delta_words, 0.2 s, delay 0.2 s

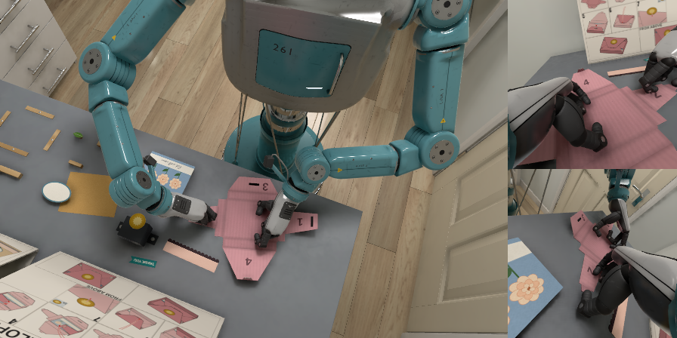R -105 913 260, 0 100 -1, 98 -1 -19, 22, tips 16 20 109, 17 70 108, 6 44 75. L 50 913 242, -50 86 3, 7 0 100, 28, tips 15 -17 106, 16 -76 108, 6 -44 74. Base. Camera 1733, 5 92 40, 100 -5 0

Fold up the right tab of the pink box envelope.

R right 15 down 4 near 1 tipright 3 close 16t501510495i500500500m500500500 L down 10 tipaway 0 open 2t500503499i499499501m499500500 B500500500
